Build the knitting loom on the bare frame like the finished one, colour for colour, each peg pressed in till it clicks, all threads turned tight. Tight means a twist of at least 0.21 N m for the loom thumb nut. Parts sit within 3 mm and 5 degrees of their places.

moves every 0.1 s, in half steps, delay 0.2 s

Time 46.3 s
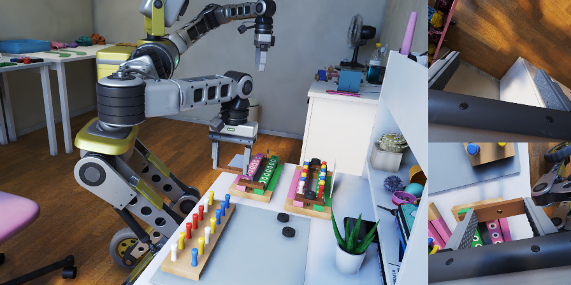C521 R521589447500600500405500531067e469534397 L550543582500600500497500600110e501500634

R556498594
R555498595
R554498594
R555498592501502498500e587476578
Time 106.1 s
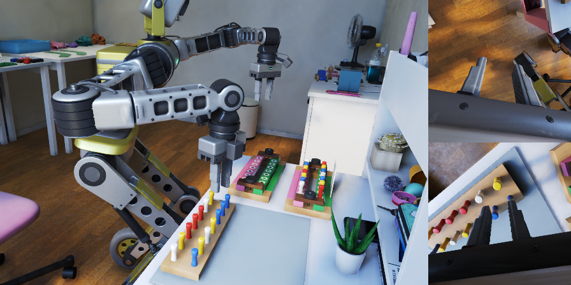C521 R512591421500600500563500578025e443543400 L551567552500600500419500441039e522517618

R473502466499466502500 L499502519
R475504470500470500500
R481512479500480500500e478510511
R491520489498490499500
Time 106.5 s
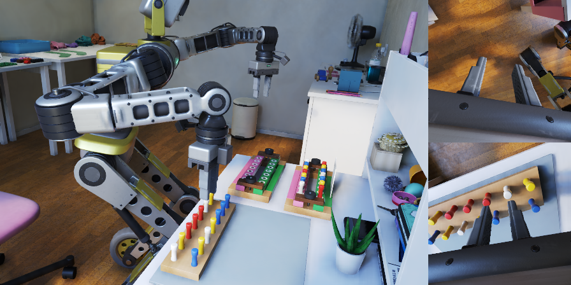C521 R505591413500600500540500592025e435545403 L551566562500600500419500442039e518517625

R498516496498496499500
R498506499
hold
hold
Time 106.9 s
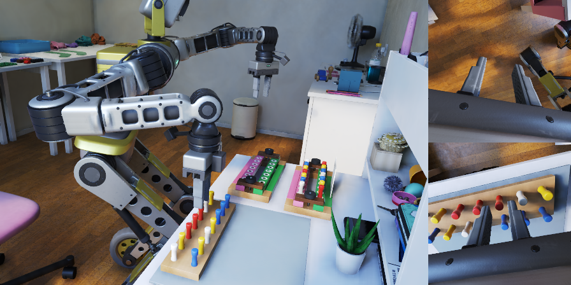C521 R503594410500600500531500595025e431547405 L551566562500600500419500442039e518518625

R502512501
R502526501
R500532500
R500532500
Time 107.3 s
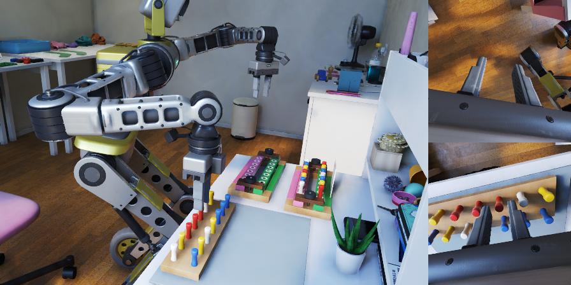C521 R503596410500600500531500595025e431547405 L551566562500600500419500441039e518518625

R500528500
R500520500e502504501
R500510500e503510502
Re502504501
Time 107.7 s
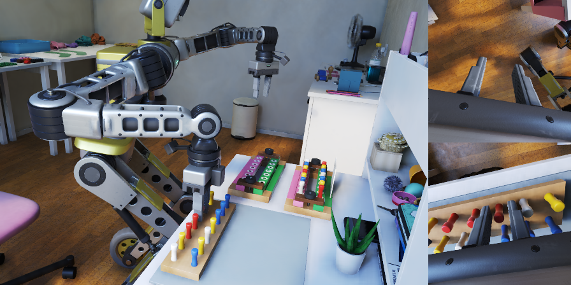C521 R503603410500600500531500595025e431546405 L551566562500600500419500441039e518518625

R500500500
R500500500500500500475
R500500500
hold
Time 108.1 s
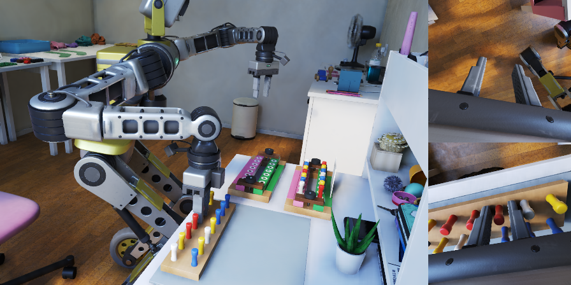C521 R503603410500600500531500595025e431547405 L551566562500600500419500441039e518517625

hold
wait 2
R500474500
R503448502500498500500
R511442512500486500500
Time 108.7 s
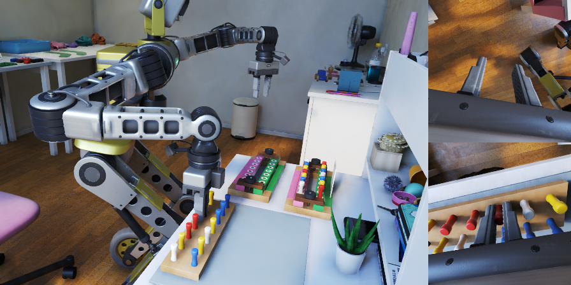C521 R503603410500600500531500595012e431547405 L551566562500600500419500441039e518517625

R523448523502476501500e532496486
R529466532502468501500e543496484
R532488535500464500500
R532498537500462500500
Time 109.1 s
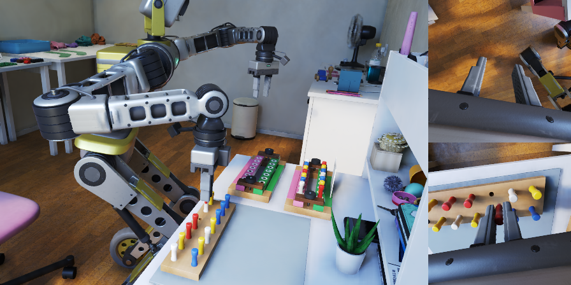C521 R506591414500600500519500598012e434546403 L551566562500600500419500441039e518517625

R535498537500464500500
R533500536500464500500
R533500536501462498500
R532498537501462498500
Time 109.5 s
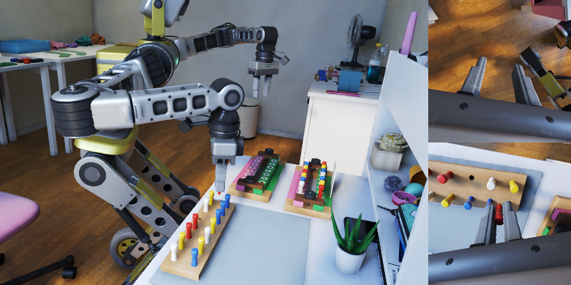C521 R514590422500600500491500600012e444542400 L551566562500600500419500441039e518517625

R532498537500464500500
R533498536500464500500
R533498536500464500500
R533498536500464500500
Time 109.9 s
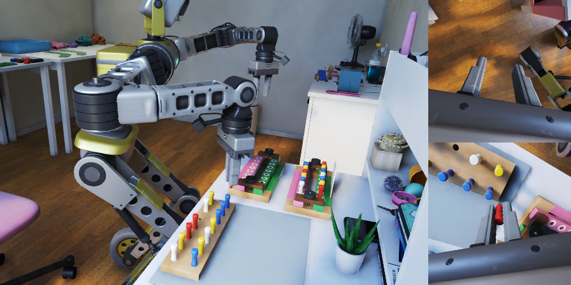C521 R521590430500600500463500593012e455538398 L551566562500600500419500441039e518517625

R532498537500462500500
R532498537501462498500
R533498536501464498500
R533498536500464500500
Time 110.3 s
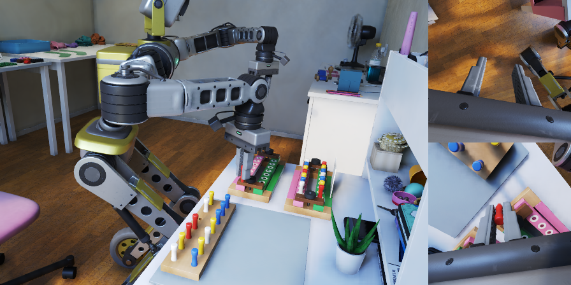C521 R528589438500600500438500579012e467534397 L551566562500600500419500441039e518517625

R533498536500462500500
R533498536500464500500e551478514
R533498536501464498500
R532500535501466498500
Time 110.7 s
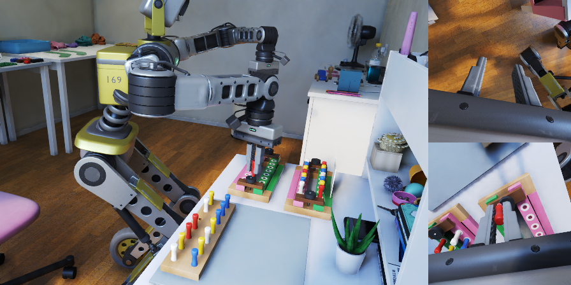C521 R535589446500600500419500559012e479531399 L551566562500600500419500441039e518517625

R525506530500470500500
R518518520500480500500
R509526509500490500500
R503520502
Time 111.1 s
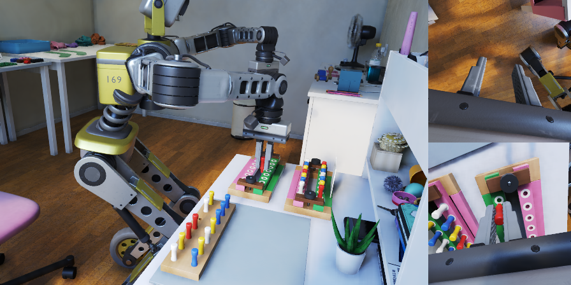C521 R542590453500600500407500538012e489527402 L551566562500600500419500441039e518517625

hold
hold
hold
R500510500
R499520502
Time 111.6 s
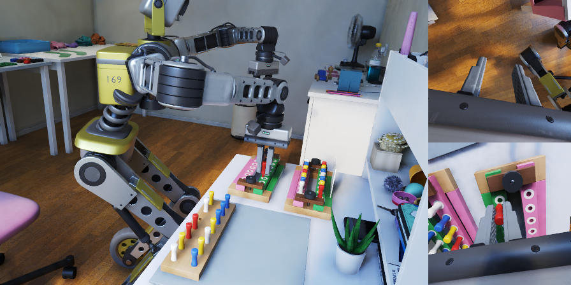C521 R542593453500600500406500535012e491528403 L551566562500600500419500441039e518517625

R497522500
R498518499
R500516500
R500514500
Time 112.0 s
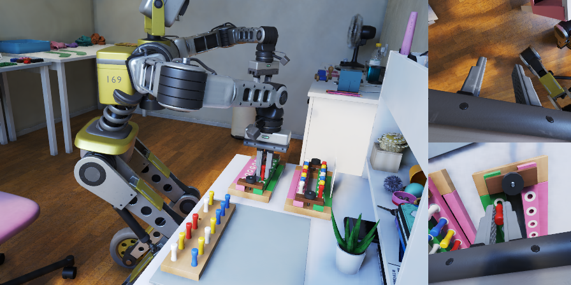C521 R542596453500600500406500535012e491529403 L551566562500600500419500441039e518517625

R500510500
hold
hold
hold
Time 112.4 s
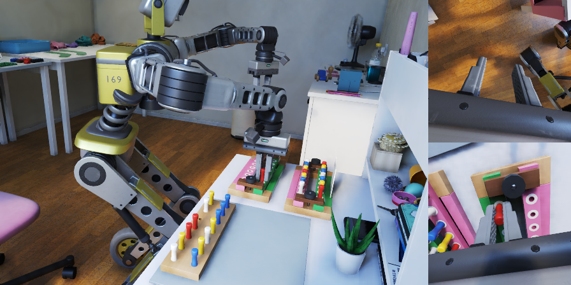C521 R542598453500600500406500535012e492529404 L551566562500600500419500441039e518517625

R500514500
R500522500
R500526497
R500526497
R498524496
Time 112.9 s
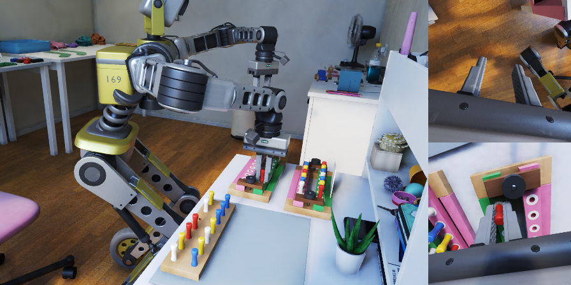C521 R542599453501600500406501535012e492529404 L551566562500600500419500441039e518517625

R498518496 L503500500
R498510496
R498502499
R498500499
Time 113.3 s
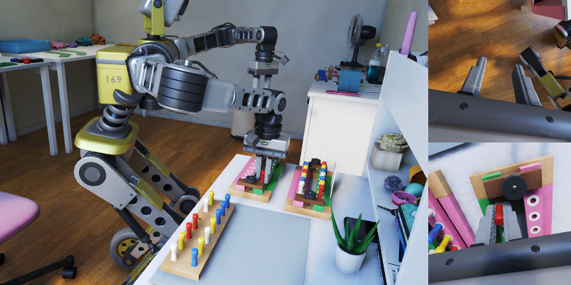C521 R542600453501600500406501535012e492530404 L551566562500600500419500441039e518517625

hold
hold
hold
R498498499499500502512
hold
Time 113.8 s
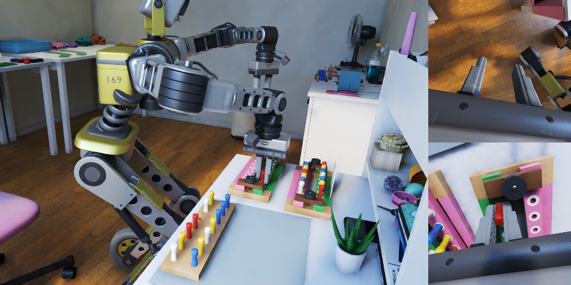C521 R542600453500600500406500535012e492530404 L551566562500600500419500441039e518517625

hold
hold
R500488500
R500466500
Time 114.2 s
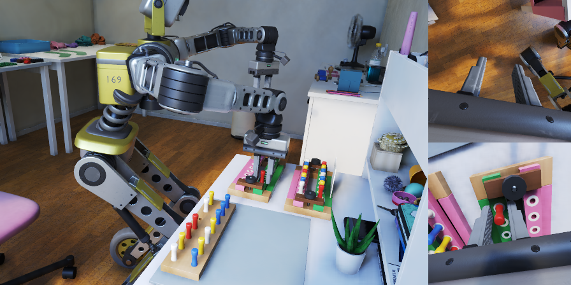C521 R542600453500600500406500535024e492530404 L551566562500600500419500441039e518517625

R491446491
R477438477
R457454460
R440484443
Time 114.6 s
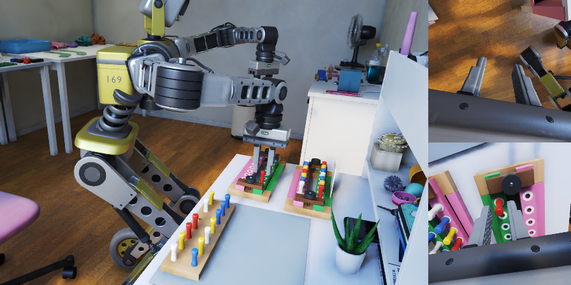C521 R541591452500600500406500535024e490529403 L551566562500600500419500441039e518517625

R428504432
R426510428
R426512428e385542497
R425512430e387548508
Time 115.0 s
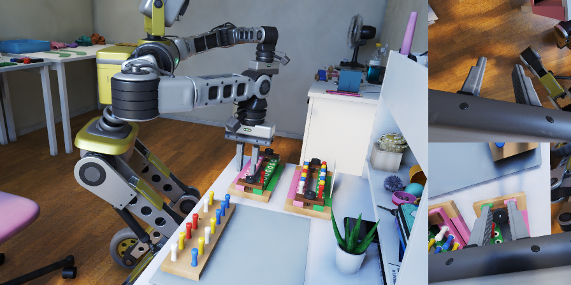C521 R527588439500600500406500535024e472533398 L551566562500600500419500441039e518517625

R430510433
R436510438500500500500
R450514453
R471522472
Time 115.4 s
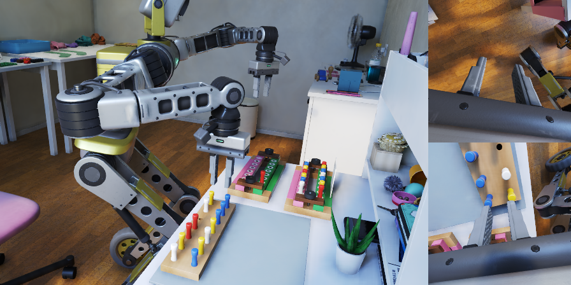C521 R512590424500600500406500535024e447542399 L551566562500600500419500441039e518517625

R488520486
R496510495
hold
hold
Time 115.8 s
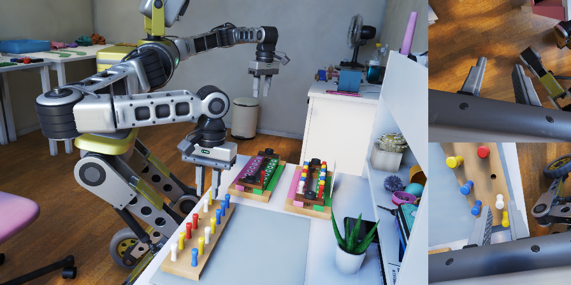C521 R506594419500600500406500535024e436545403 L551566562500600500419500441039e518517625

R500514500e502504501
R499526502e499506502
R500532500e499504502
R500532500
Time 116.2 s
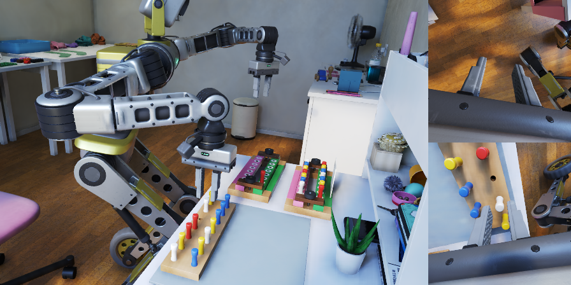C521 R506596419500600500406500535024e435545403 L551566562500600500419500441039e518517625

R500526500
R500520500
R500510500
R500504500
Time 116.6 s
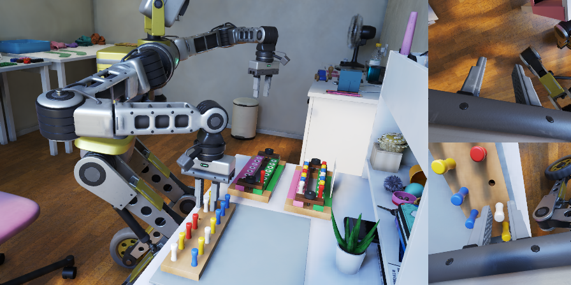C521 R506602419500600500406500535024e435545403 L551566562500600500419500441039e518517625

hold
R500500500500500500477
hold
hold
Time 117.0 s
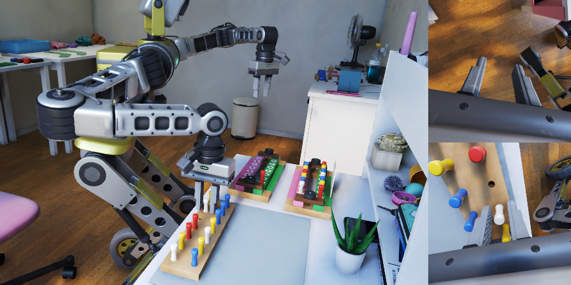C521 R506603419500600500406500535023e435545403 L551566562500600500419500441039e518517625

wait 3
R500478500
R500456503
R510440514
R520436531e536496487
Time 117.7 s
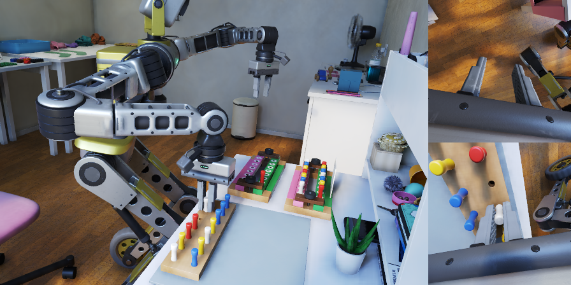C521 R506601419500600500406500535012e435545403 L551566562500600500419500441039e518517625

R535460554e565490480
R547488572
R553502581
R553504581
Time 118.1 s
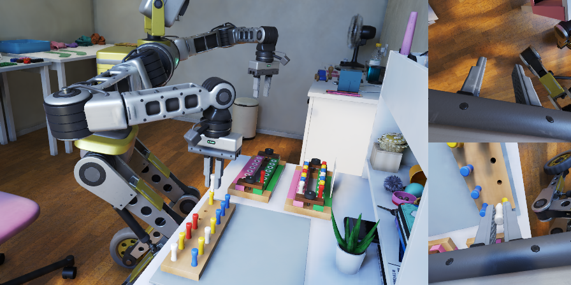C521 R510590426500600500406500535012e443544400 L551566562500600500419500441039e518517625

R553504581
R551504580
R547504572
R541504560
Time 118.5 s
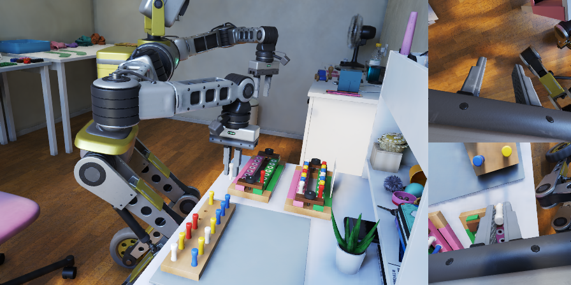C521 R522590443500600500406500535012e466535397 L551566562500600500419500441039e518517625

R529510542
R516514526
R506510509
R502504501
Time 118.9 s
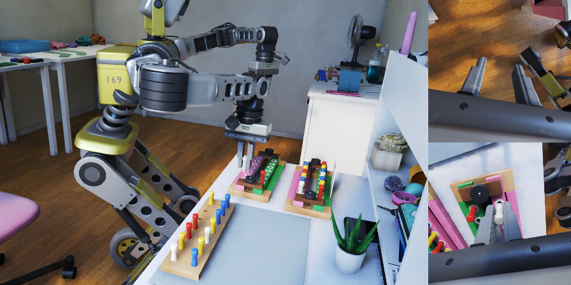C521 R530592456500600500406500535012e485529401 L551566562500600500419500441039e518517625

hold
R500500500
R500502500
R500510500
R498518499
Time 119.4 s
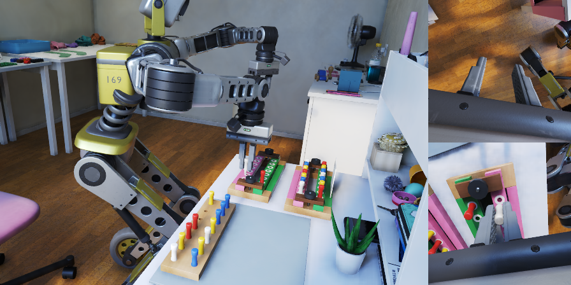C521 R531593458500600500406500535012e486529401 L551566562500600500419500441039e518517625

R498520499
R500518500e505496503
R500516500
R500512500
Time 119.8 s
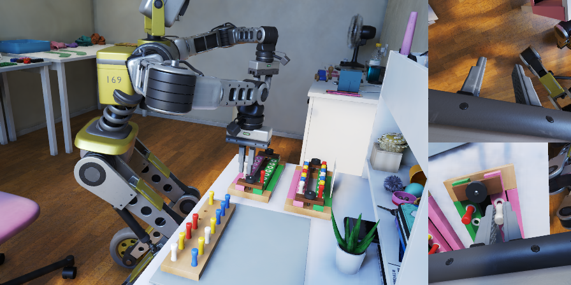C521 R531596457500600500406500535012e487530401 L551566562500600500419500441039e518517625

R500510500
hold
hold
R500514500
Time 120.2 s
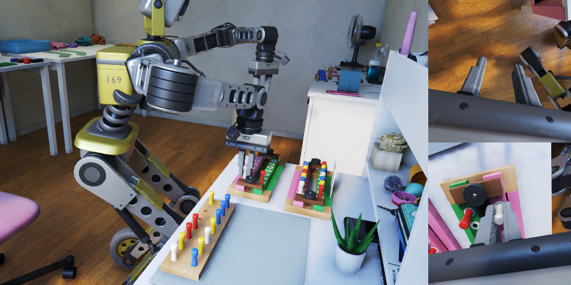C521 R531599457500600500406500535012e487529402 L551566562500600500419500441039e518517625

R500522497
R500524497
R500522497
hold
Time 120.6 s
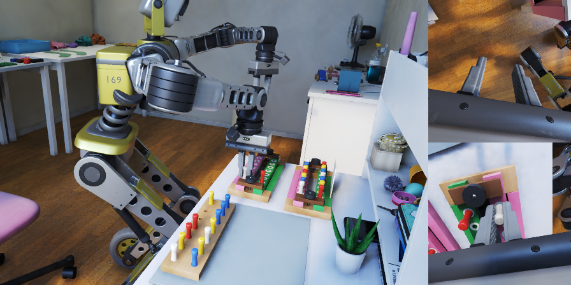C521 R531600458500600500406500535012e487530402 L551566562500600500419500441039e518517625

R500518497
R498510499
R498502499
R500500500
hold
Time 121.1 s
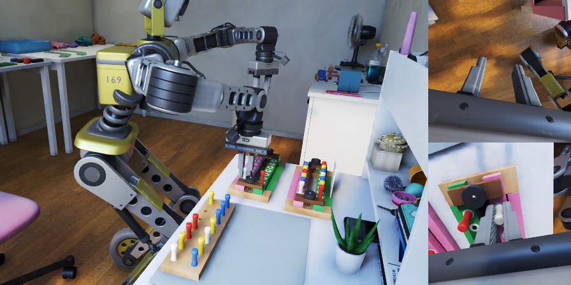C521 R531600457501600500406501535012e487530402 L551566562500600500419500441039e518518625

hold
hold
R500498500500500500512
hold
hold
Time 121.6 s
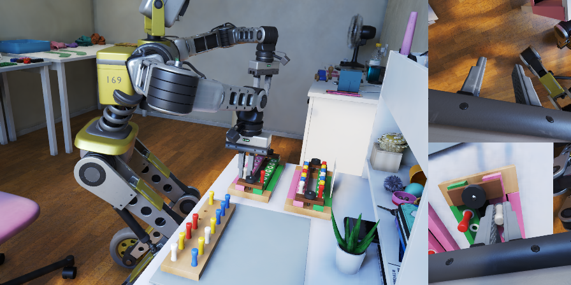C521 R531600457500600500406500535012e487530402 L551566562500600500419500441039e518517625

hold
R500490500
R500468500
R491452489
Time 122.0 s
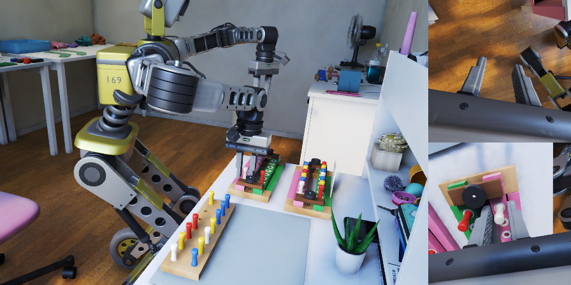C521 R531600457500600500406500535024e487530402 L551566562500600500419500441039e518517625

R478446469
R463458449
R450486433
R444506424
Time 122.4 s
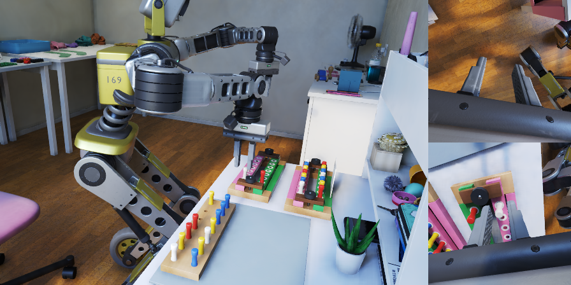C521 R528589453501600500406500535024e481530400 L551566562500600500419500441039e518517625

R442510422
R444510426
R450510433e405542516
R463514449
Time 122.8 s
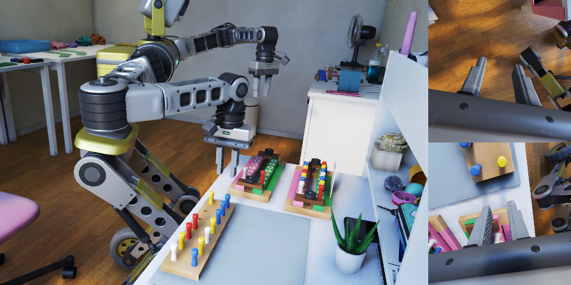C521 R515590437501600501406500535024e458538397 L551566562500600500419500441039e518518625

R479522471
R490520486
R498510496
hold
